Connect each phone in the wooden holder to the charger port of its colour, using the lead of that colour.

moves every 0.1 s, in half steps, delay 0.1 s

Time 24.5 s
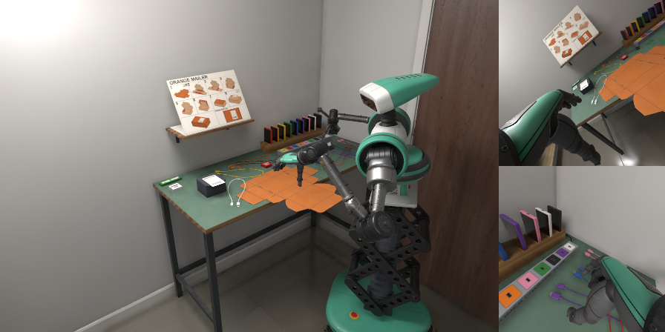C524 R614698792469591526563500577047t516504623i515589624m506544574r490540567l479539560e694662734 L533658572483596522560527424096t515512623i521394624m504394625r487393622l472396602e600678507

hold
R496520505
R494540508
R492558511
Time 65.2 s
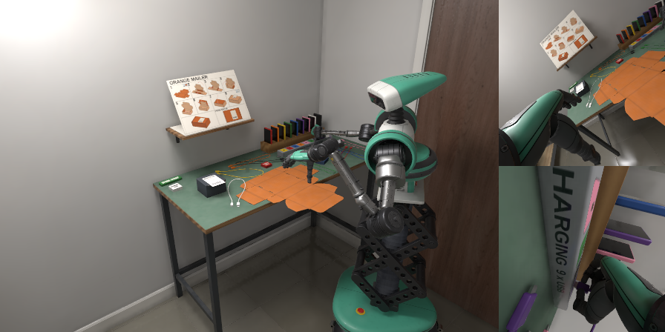C524 R617715839568543559437495577004t519534607i518560608m506545563r490543556l478542551e663677739 L544658579483596522560527425096t515512623i521394624m504394625r487393622l472396602e610678514

R499518502
R499518504
R499516504
hold
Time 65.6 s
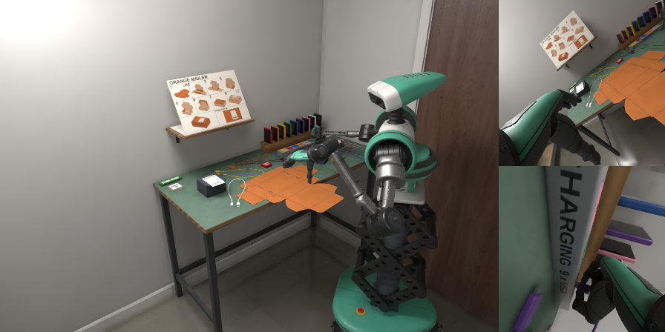C524 R617716839568543559437495577004t519534607i518560607m506545563r490543556l478542551e662677739 L544658579483596522560528425096t515512623i521394624m504394625r487393622l472396602e611678514

hold
R500512503495500496500
R499512504492500494500
R499514504492500494500
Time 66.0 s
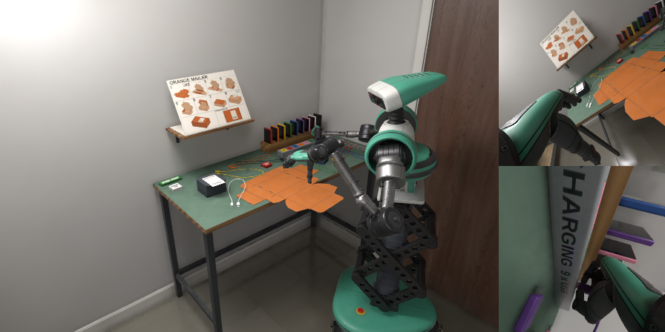C524 R617716839569543558437497577003t519534607i518560607m506545563r490543556l478542551e661677739 L544658579483596522560528425096t515512623i521394624m504394625r487393622l472396602e611678514

R500514503492500494500
R500516503
R500518503
hold
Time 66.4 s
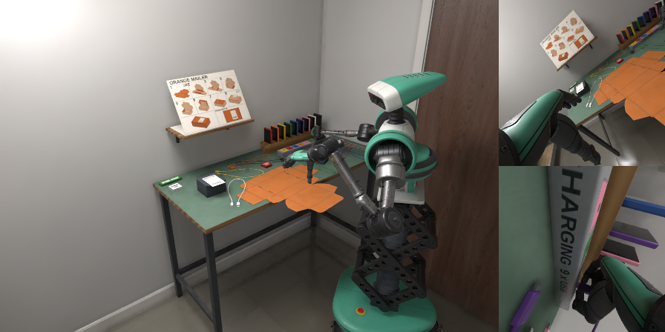C524 R617716839570543557437501577003t519534607i518560607m506545563r490543556l478542551e660677739 L544658578483596522560528425096t515512623i521394624m504394625r487393622l472396602e611678514

hold
hold
R500512500t501515491i503486492
R500506500t501500500i500499500
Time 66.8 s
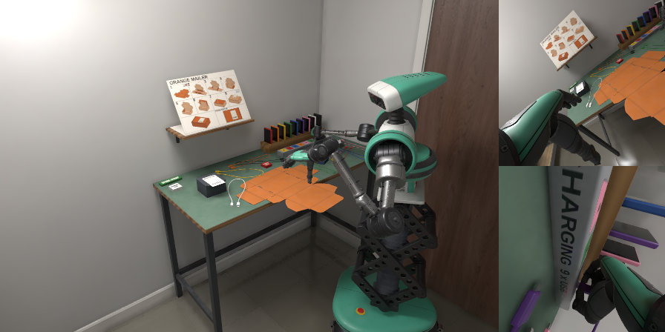C524 R617716839570544557437501577003t519534607i518560608m506545563r490543556l478542551e660677739 L544658578483596522560528425096t515512623i521394624m504394625r487393622l472396602e611678514

R500504500t500499500i500501500
R503500500t500498500i499502500
R503498500t500498500i499502500
R500496500t500497500i499503500
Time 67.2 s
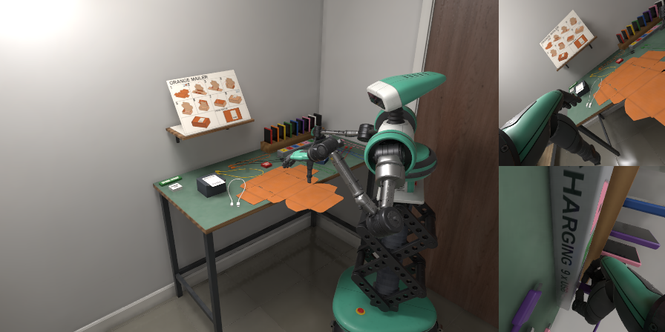C524 R617716839570544556437502577006t519532607i518562608m506545563r490543556l478542551e661677739 L544658579483596522560527425096t515512623i521394624m504394625r487393622l472396602e610678514

Rt500496500
Rt500498500i500502500m500499503r500498502l500499502
R500498500t499499500i500501500m500499507r500499504l500499503
Rm500499509r500498507l501498506
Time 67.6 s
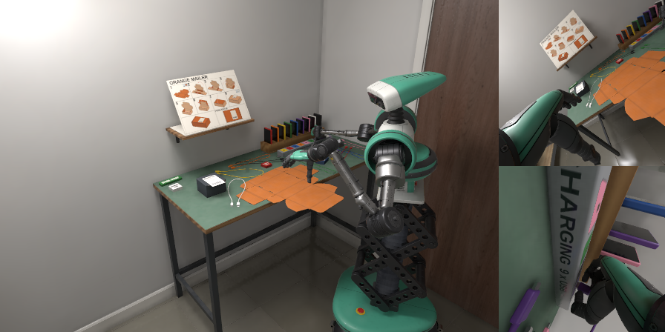C524 R617716839570543556437502577010t519529607i518565608m506544566r490542558l478541552e661677739 L544658579483596522560527425096t515512623i521394624m504394625r487393622l472396602e610678514

Rl500499504
Rm500500505r500500504l500500503
Rr500500502l500500502
Rt499500500r500500502
hold
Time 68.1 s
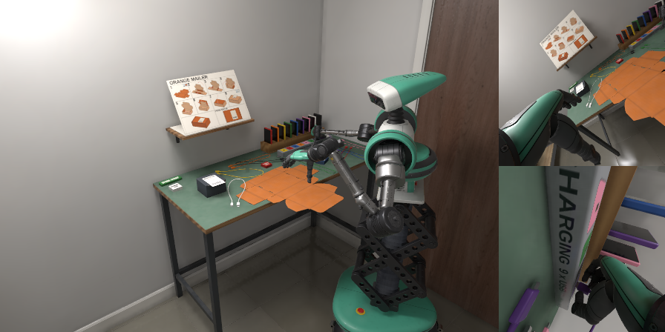C524 R617716839570543556437502577010t518529607i518565608m506543574r490541564l478540558e661676739 L544658579483596522560527425096t515512623i521394624m504394625r487393622l472396602e611678514

R500498500t499500499r500500502l501500501
R500494500r500499501
R500480500r500499501
R501468498t500503500i500497500l500499501
R504466501t500505500i500495500
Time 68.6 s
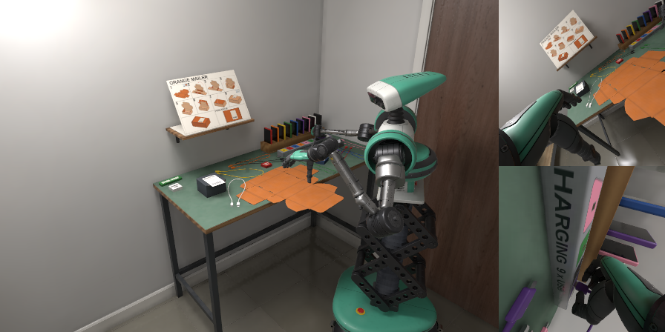C524 R617713839570544556437502577010t517529606i518565608m506543574r490540566l479540559e662676740 L544658579483596522560527425096t515512623i521394624m504394625r487393622l472396602e610678514

R506472502
Ri500495500
R502498501i501495500
R502504501t500501500i501495500
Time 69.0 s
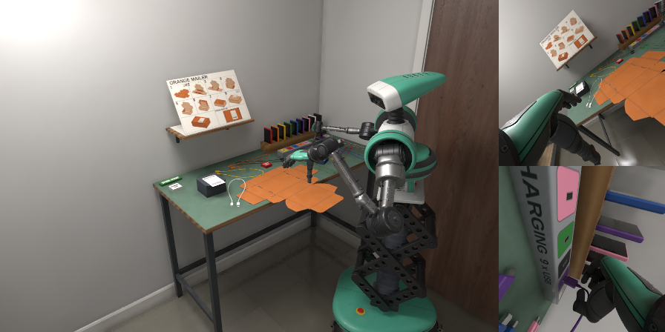C524 R617709840570544556437502577003t517534606i518559608m507543574r490540566l478539559e664675741 L544658579483596522560527425096t515512623i521394624m504394625r487393622l472396602e611678514

R500504500t500502500i501495500
R500504500t500503500i500495499
R500506500t500503500i500495499
R500510500t500504500i500495499
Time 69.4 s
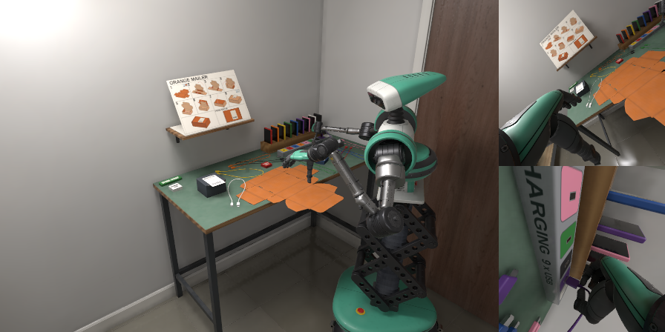C524 R617710840570543556437502577000t517535606i519554608m507543574r490540566l478539559e663675740 L544658579483596522560527425096t515512623i521394624m504394625r487393622l472396602e611678514

R500514500t501504497i501495497
R500520500t502515491i503486490m500500498r500500498l500501498
R502526501t505524483i506478482m500500497r500500497l501500497
R503532500t505525482i506476480m500500497l501501497
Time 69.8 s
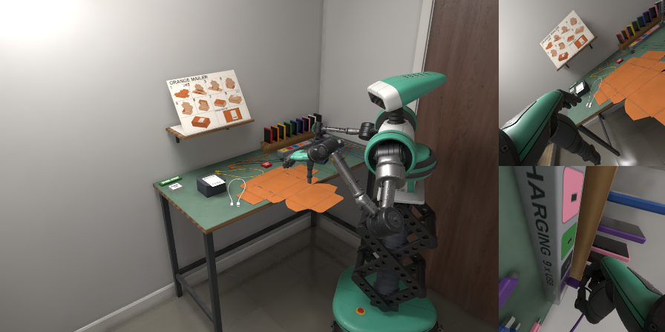C524 R617710840570543557437501577000t517538605i519552607m507543573r490540565l478539558e663675740 L544658578483596522560528425096t515512623i521394624m504394625r487393622l472396602e611678514

R503536500t504524484i505477482m500500497r500500497l501501497
R503536500m500500497r500500497
Rt504522485i505477484m500500497l500500498
Rm500500497r500500497l500500498
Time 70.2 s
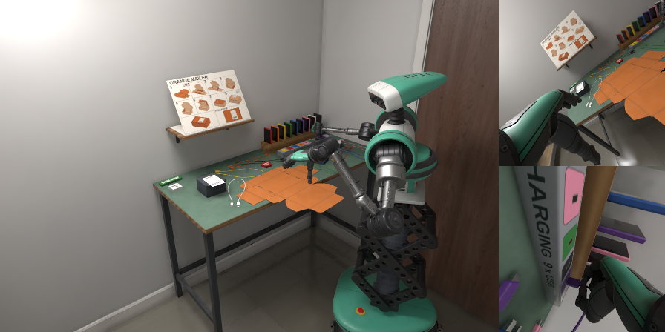C524 R617710840569544557436500577000t517540604i519552606m507544569r490540561l479540555e662675740 L544658578483596522560528425096t515512623i521394624m504394625r487393622l472396602e611678514

Rm500500497l500500498
hold
Rm500500497r500501498l500501498
hold
R504540501
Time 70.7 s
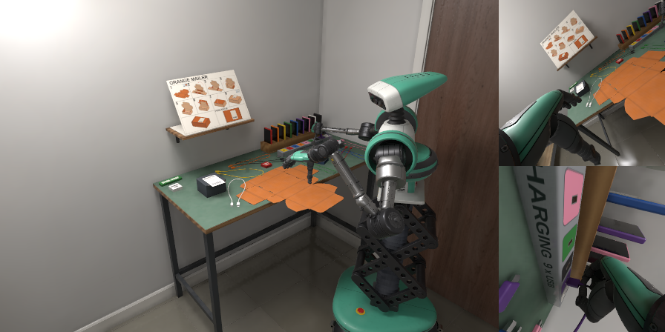C524 R617710840569544557436500577000t517541604i519552605m507544565r491541558l479541552e662675740 L544658578483596522560528425096t515512623i521394624m504394625r487393622l472396602e611678514

R504544501m500501498r499501499l500501499
R506544499
hold
Rr500501499
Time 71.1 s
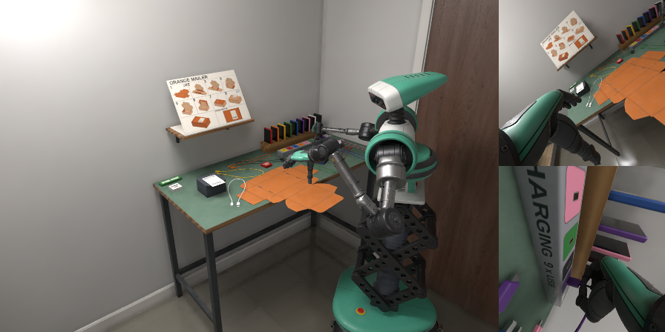C524 R617711840569544557437499577000t517541604i519552605m507545563r490542557l478542551e662675740 L544658578483596522560528425096t515512623i521394624m504394625r487393622l472396602e611678514

hold
hold
R501548496
R500552497
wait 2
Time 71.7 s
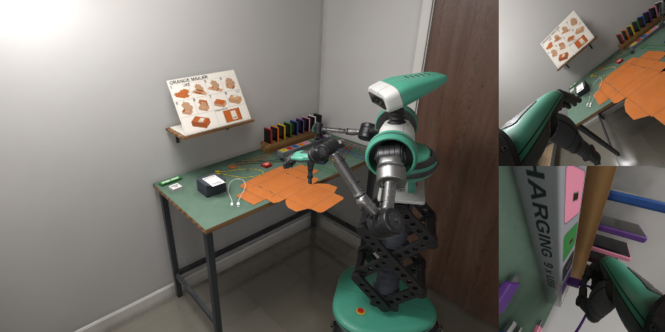C524 R617711840569544557437499577000t517541604i519553606m507545563r490542556l478542551e661675740 L544658578483596522560528425096t515512623i521394624m504394625r487393622l472396602e611678514

hold
R501534498497500498500r500501500
R501518498500500500500t504515490i504483490m500500503r500500501l500499501e515500504
R500506500504500501500t502503498i501497498m500499506r500499503l501499503
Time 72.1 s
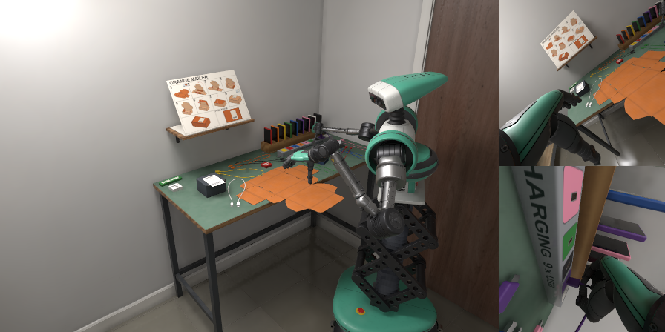C524 R617711840569545557437498578000t517541604i519552606m507545563r490543556l478542551e663675740 L544658578483596522560528425096t515512623i521394624m504394625r487393622l472396602e611678514

R500498497506500502500t501494502i499507502m499499510r500498508l501498507
R498496493508500503500t501493503i499509502r500499505l500498505
R496498492508500503500t500492502i498508501m500500506l500499502
Rt500496501i499504500r500500502l500500502
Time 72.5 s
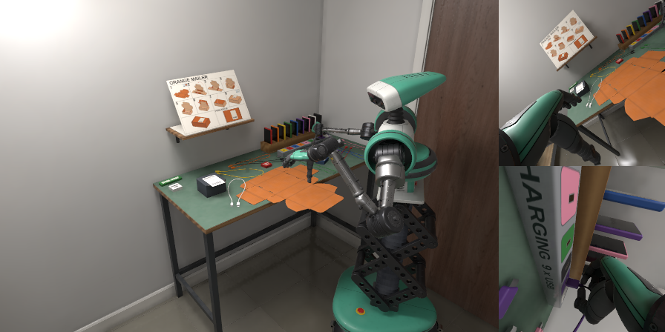C524 R617710839567544559437492577003t518534606i518560608m506543573r490541563l478539557e666676740 L544658579483596522560527425096t515512623i521394624m504394625r487393622l472396602e610678514

Ri500501500
Rt500501500i500499500
Rr500500502l500500501
Rt500503500i500497500l500499501
Rt500504500i501495500
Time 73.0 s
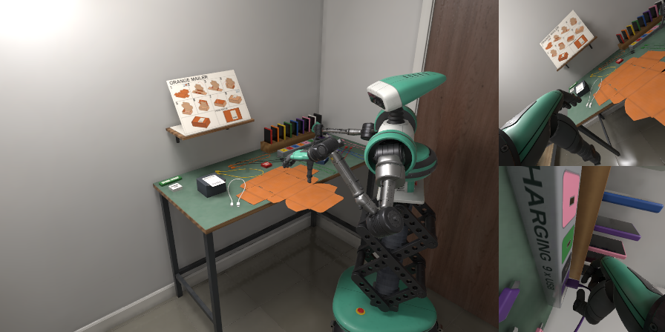C524 R617710839567544559437492577003t518534606i518561608m507543574r490541565l478539559e666676740 L544658579483596522560527425096t515512623i521394624m504394625r487393622l472396602e610678514

R500502500i501495500
R500506500i501495500
R500506500t500502500i500495500
R500510500i499500500
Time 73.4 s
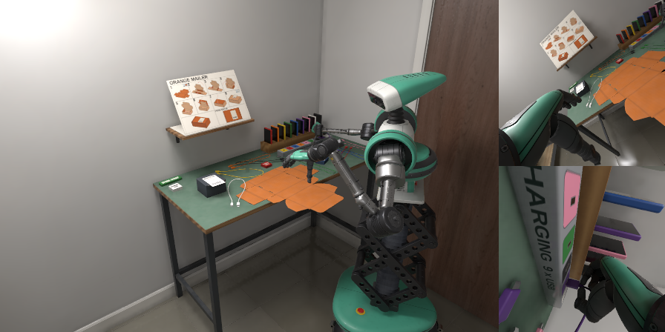C524 R617710839567544560437492577000t517537606i519556609m507543574r490541566l478539559e665676740 L544658579483596522560527425096t515512623i521394624m504394625r487393622l472396602e610678514

R500514500t501502500i500501499
R500518500500500500500t501503500
R500524500t501503501
R500530500t501503501
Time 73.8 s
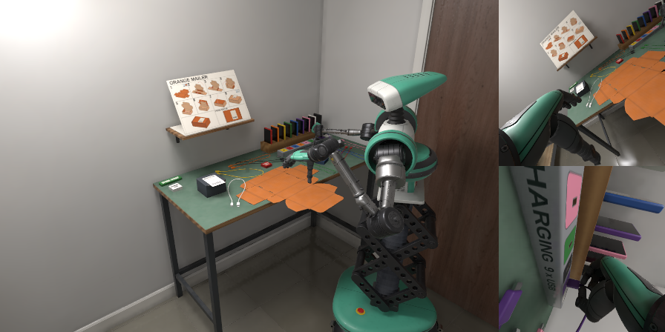C524 R617711839567544560437491577000t516540606i518558608m507544574r490541566l478539559e665676740 L544658579483596522560528425096t515512623i521394624m504394625r487393622l472396602e611678514

R502532501t501503501
Rt502503500i500499500
Rt502503500i500499500
Rt502503500i500499500
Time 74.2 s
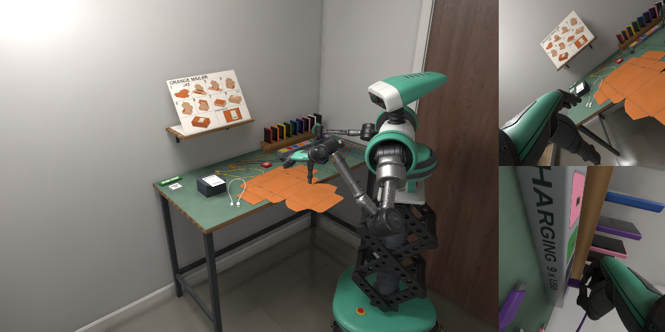C524 R617712839567544560437490577000t516543606i518560608m507544574r490541566l478539559e665676740 L544658578483596522560528425096t515512623i521394624m504394625r487393622l472396602e611678514

Rt502499500
Rt503502498i501496498m500500499l501500500
R499520502t502497500i500499499
R500510500t501488501i499506500m499500500
R500504500t501482502i499510500
R501500498t501482501i499511500m500500501
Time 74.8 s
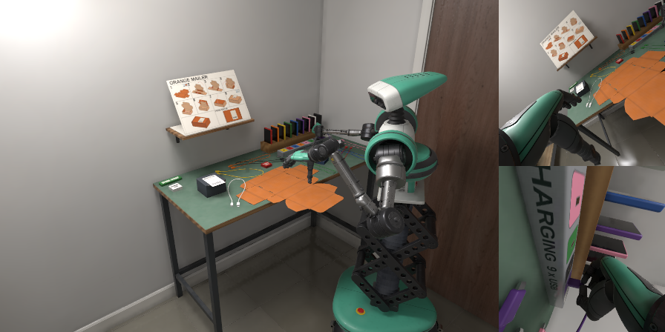C524 R617712839567544560437491577000t515538605i518562607m506544574r490541566l479539559e666676740 L544658579483596522560527425096t515512623i521394624m504394625r487393622l472396602e611678514

R501498498t502484501i499507500
R501494498t501494500
R493492492t500499500
R482490484t500502500
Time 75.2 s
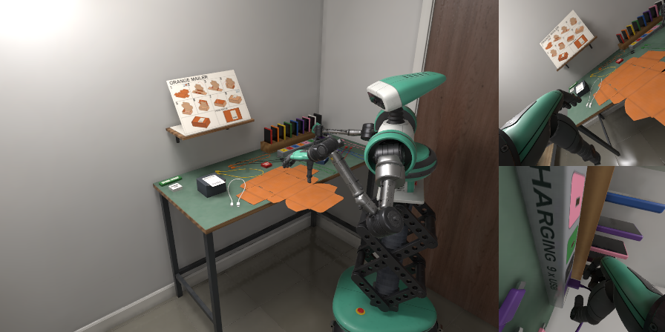C524 R617711839567544560437491577021t517521607i517571607m506544575r490541566l479539559e666676740 L544658579483596522560527425096t515512623i521394624m504394625r487393622l472396602e610678514

R468482473496502495500i500499500
R459472462493504490500t500503500i500497500
R464456445492506487500t500505500i500495500
R476446432492506487500
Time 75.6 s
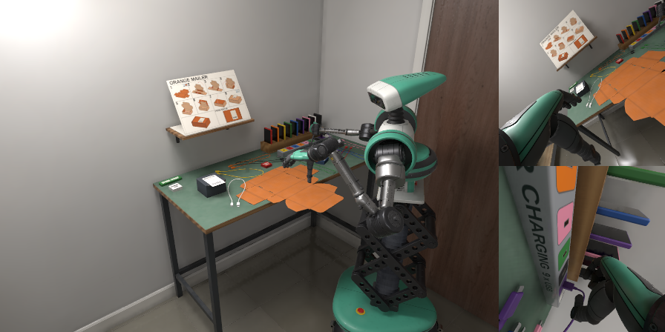C524 R610706832570543557438497579017t517524607i517569607m506544575r490541566l479539559e662676739 L544658579483596522560527425096t515512623i521394624m504394625r487393622l472396602e610678514

R494436428i500495500
R509436429i500497500
R512448444t500502500
R510466463t500502500i500499500e523488510
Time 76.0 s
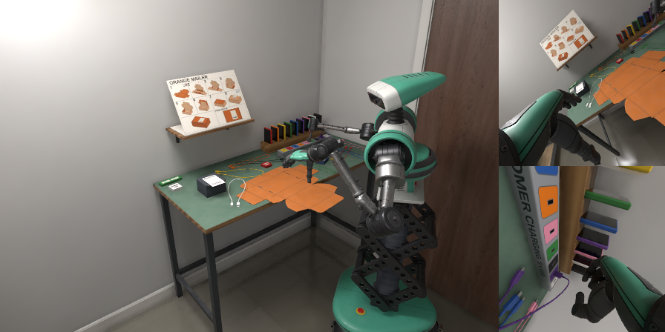C524 R609694817573541555439501579011t517528607i518564608m507544575r490541566l479539559e668675741 L544658579483596522560527425096t515512623i521394624m504394625r487393622l472396602e610678514

R506482482t501502499i501496499m500500499r500500499
R502494494t501500500i500499500m499500500r500499500
Rt501502499i501497499m500500499
Rt500500501i500502500m500500501r500500501
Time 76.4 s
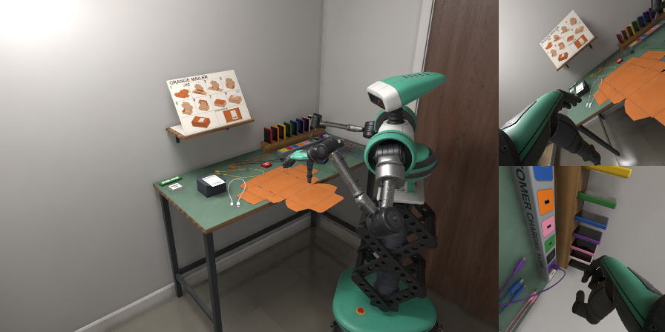C524 R610690814573541555440502580008t518530606i518562607m506544574r490540566l479539559e669674742 L544658579483596522560527425096t515512623i521394624m504394625r487393622l472396602e610678514

hold
R500492500i499502501e498498496 L501492498e499498504
R500478500e496490492 L501480498e497490508
R500464500t500500499m500500499e496478489 L501466498e496476509
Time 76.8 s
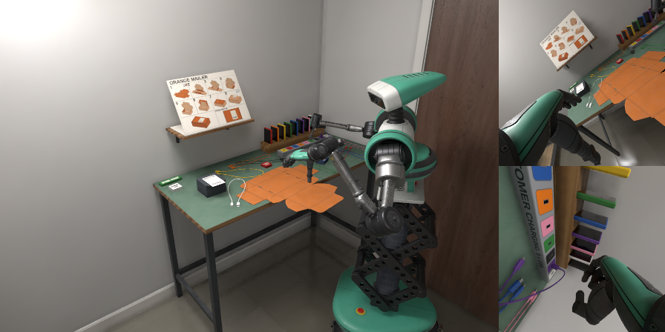C524 R610688814573541554440502580008t518530607i518564608m506544575r490540566l479539559e669673741 L544656579483596522560527425096t515512623i521394624m504394625r487393622l472396602e610677515

R503456500e497470488 L503456500e495466506
R503448500e496466489 L503448500e494456505
R500448500e496462489 L500446500e493454502
R498454499e496462489 L499452502e499456502
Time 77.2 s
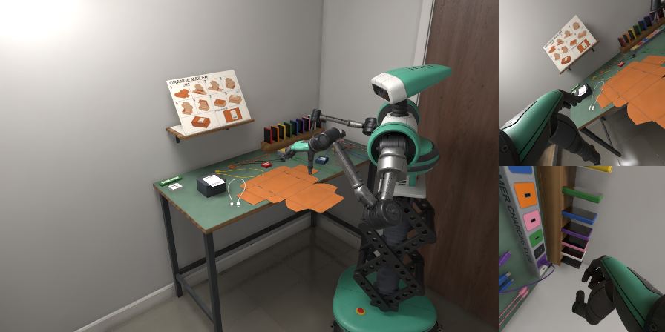C524 R610677814573541555440502580008t518530606i518564608m506544574r490540566l479539559e668666739 L544645579483596522560527425096t515512623i521394624m504394625r487393622l472396602e608668516

R500458500e497462490 L499458502e503460502
R500460500e497462490 L500460500e503462502
R500460500e496462492 L500458500e503462502
R500460500e498462493 L500458500e503460502
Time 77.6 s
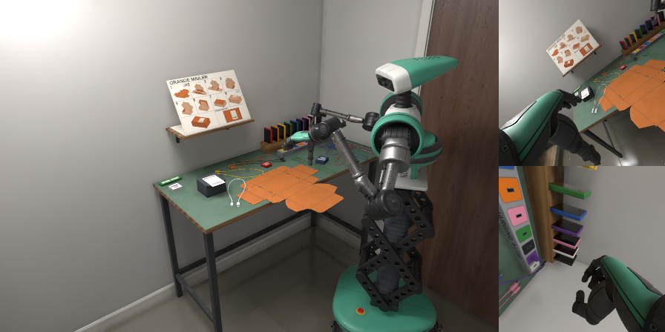C524 R610668814573541554440502580008t518530606i518564608m506544574r490540566l479539559e667658737 L544636579483596522560527425096t515512623i521394624m504394625r487393622l472396602e608659516

R500460500e498462493 L498460499e503460502
R500460500e498462493 L498460499e502462504
R500458500e496462492 L500460500e502462504
R500460500e496462492 L500460500e502462504
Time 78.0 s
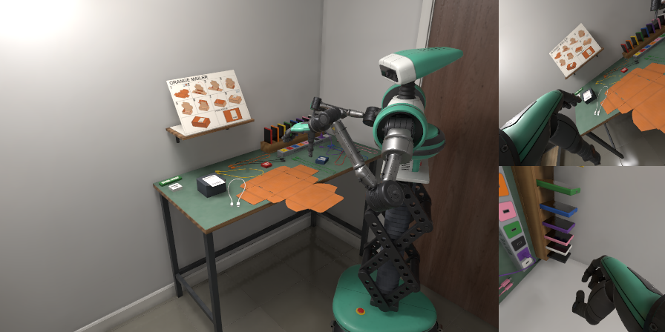C524 R610659814573541554440501580008t518530606i518564608m506544574r490540566l479539559e666649735 L544627579483596522560527425096t515512623i521394624m504394625r487393622l472396602e608650517

R500462500e496462492 L500460500e502462504
R500462500e496464492 L499460502e501462506
R500466500e496466489 L499464502e502466507
R500476500e496472489 L500474500e507474508
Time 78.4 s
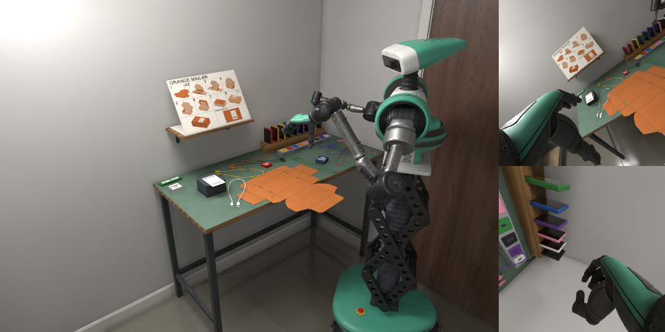C524 R610652814573541554440502580008t518530606i518564608m506544574r490540566l479539559e665642733 L544619579483596522560527425096t515512623i521394624m504394625r487393622l472396602e608642518

R500488500e496486492 L500488500e504488505
Re498500496
hold
hold
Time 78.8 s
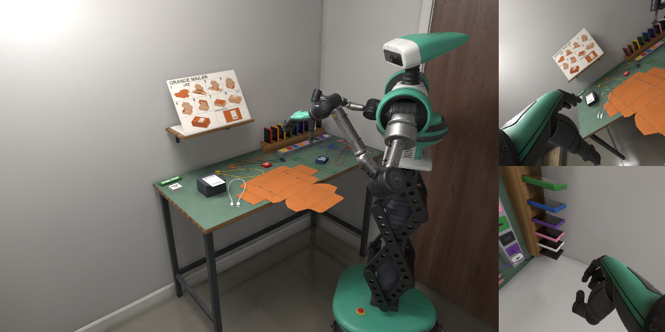C524 R610651814573541554440502580008t518530606i518564608m506544574r490540566l479539559e664640732 L544618579483596522560527424096t515512623i521394624m504394625r487393622l472396602e609641519

hold
hold
B501503500
B505512500
B510523500
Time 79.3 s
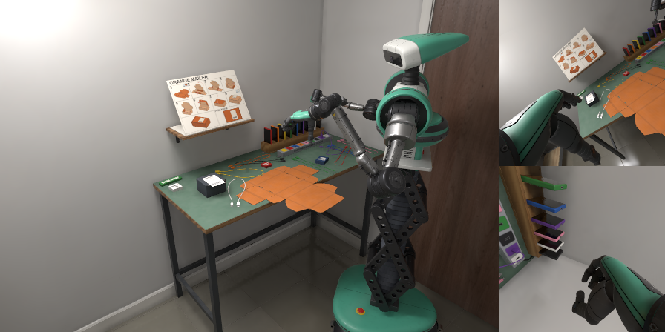C524 R610650814573541554440502580008t518530606i518564608m506544574r490540566l479539559e663640731 L544617579483596522560527424096t515512623i521394624m504394625r487393622l472396602e607641517

B515534501
B518543501
B522551501
B524557501
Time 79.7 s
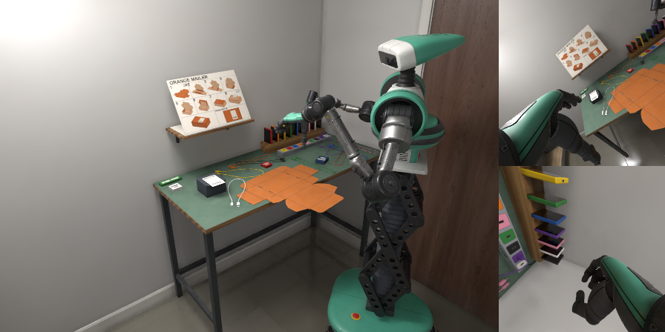C524 R598650802573541555440502580008t518530606i518564608m506544574r490540566l479539559e649640718 L531617567483596521560527425096t515512623i521394624m504394625r487393622l472396602e594641504

B525561501
R500498500 B526562501
B526561501
B525558501
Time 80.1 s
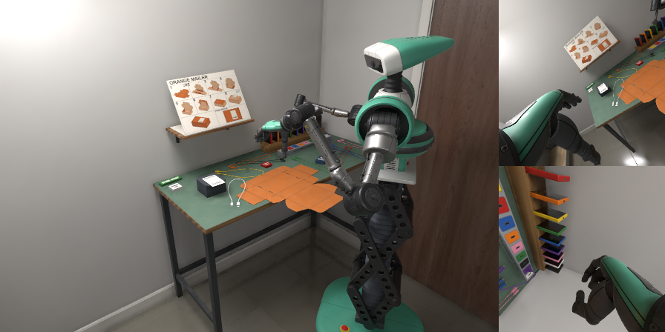C524 R577650782573541555439501580008t518530606i518564608m506544574r490540566l479539559e629640698 L511618547483596522560527425096t515512623i521394624m504394625r487393622l472396602e574641484

B523554501
B520547501
B516539501
B512529501
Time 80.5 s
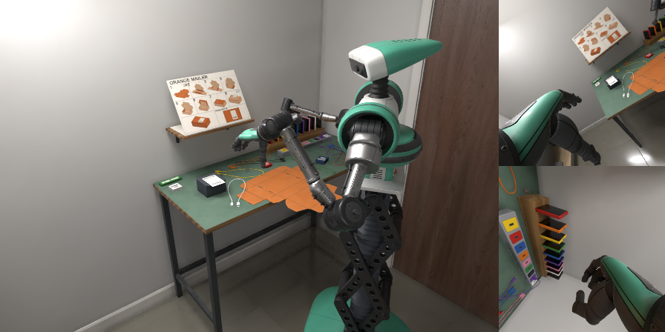C524 R558650765573540555439502579008t518530606i518564608m506544574r490540566l479539559e613640683 L494618529484596522560527425096t515512623i521394624m504394625r487393622l472396602e559641468

B508519501
B504508500
hold
hold
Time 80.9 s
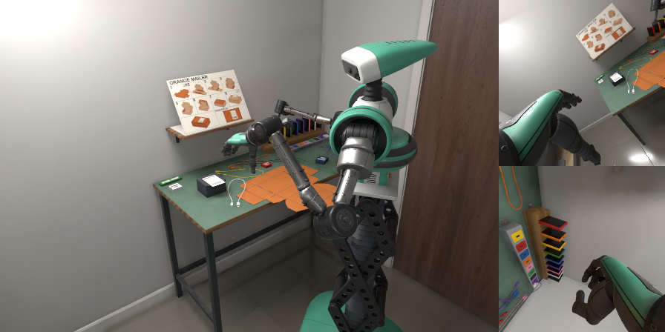C524 R553650759573540555439501579008t518530606i518564608m506544574r490540566l479539559e609640679 L489618524483596522560527425096t515512623i521394624m504394625r487393622l472396602e555641465

hold
hold
hold
hold
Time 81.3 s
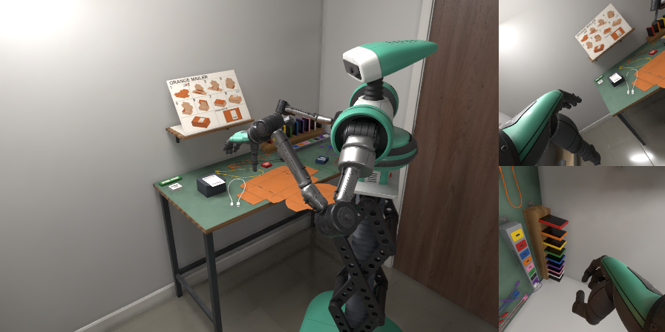C524 R554650760573541555439502579008t518530606i518564608m506544574r490540566l479539559e609640679 L490617525483596521560527425096t515512623i521394624m504394625r487393622l472396602e555641465

hold
hold
hold
hold
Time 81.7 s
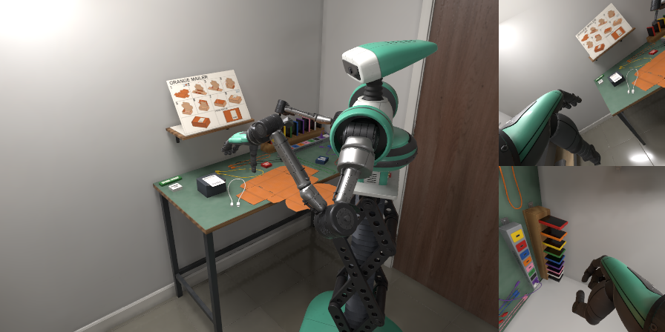C524 R554650760573541555439502579008t518530606i518564608m506544574r490540566l479539559e609640679 L489618525483596522560527425096t515512623i521394624m504394625r487393622l472396602e555641465

R523504492502508514500
R549508484503516530500
R573512480503524542500
R584516478503528550500
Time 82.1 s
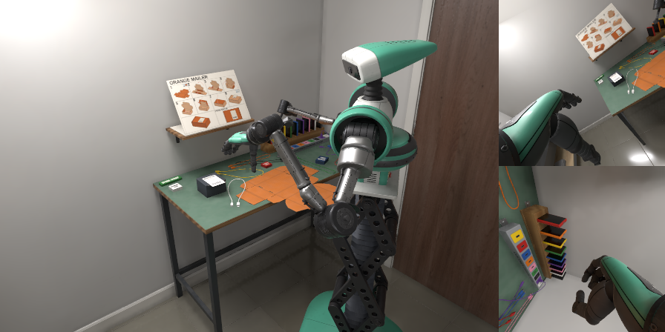C524 R560652758570550551445492583008t518530606i518564608m506544574r490540566l479539559e617643679 L489618525483596522560527425096t515512623i521394624m504394625r487393622l472396602e555641465

R591518476502532554500
R590522473502532554500
R589530472502532554500
R590540470502534554500
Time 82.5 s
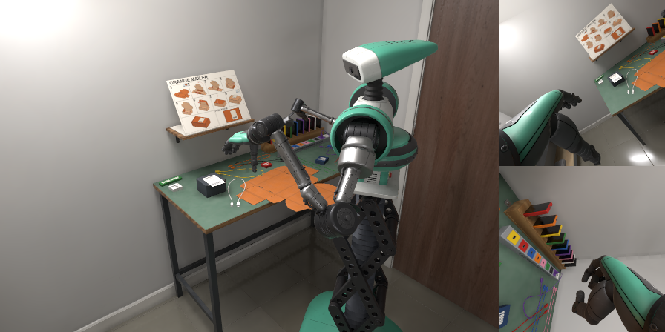C524 R578657752555574538471474592008t518530606i518564608m506544574r490540566l479539559e633651672 L490617525483596522560527425096t515512623i521394624m504394625r487393622l472396602e555641465

R590550470500534553500
R591562469499534552500
R591568469496534552500
R591570466498534553500
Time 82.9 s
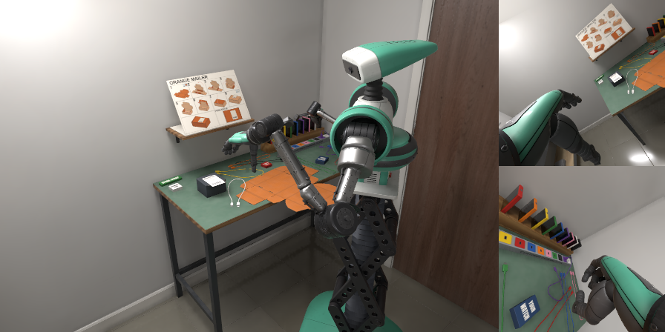C524 R596669745530591528506470595008t518530606i518564608m506544574r490540566l479539559e644662655 L489618525483596522560527425096t515512623i521394624m504394625r487393622l472396602e555641465

R591570466498534553500e533536397
R591570466499534552500e527526398
R591568466499532552500e535512404
R588570466497532550500e557494415
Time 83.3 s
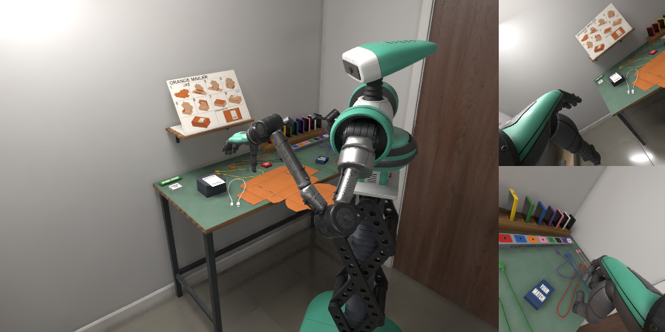C524 R614684738498597523539480590008t518530606i518564608m506544574r490540566l479539559e651668633 L489618525483596522560527425096t515512623i521394624m504394625r487393622l472396602e555641465

R580572470498530546500e571478433
R568576476499526542500e570470450
R542580491500516527500e555472476
R515584504499508514500e538478503
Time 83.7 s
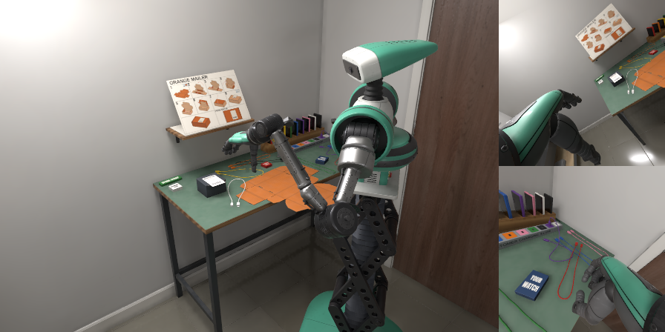C524 R629699732471592525560497580008t518530606i518564608m506544574r490540566l479539559e664662623 L490618525483596522560527425096t515512623i521394624m504394625r487393622l472396602e555641465

R496584512e524482525
R490580513499502502500e505494526
R492560511e491504518
R494540505e486508509
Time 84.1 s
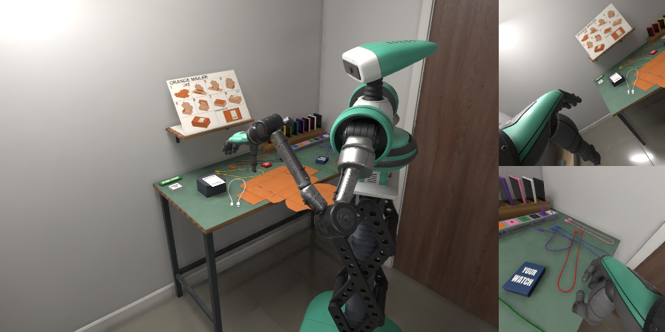C524 R628716734468591525562501579008t518530606i518564608m506544574r490540566l479539559e666661627 L489617525483596522560527425096t515512623i521394624m504394625r487393622l472396602e555641465

R498518503
hold
hold
hold
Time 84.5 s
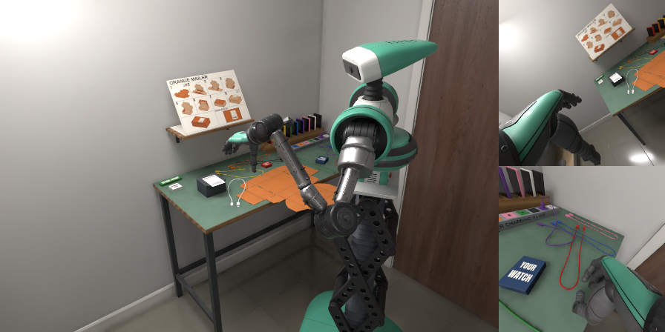C524 R628720735468591525562500579008t518530606i518564608m506544574r490540566l479539559e665661628 L489618525483596522560527425096t515512623i521394624m504394625r487393622l472396602e555641465

hold
hold
R498500499
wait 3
R486508509501504498500
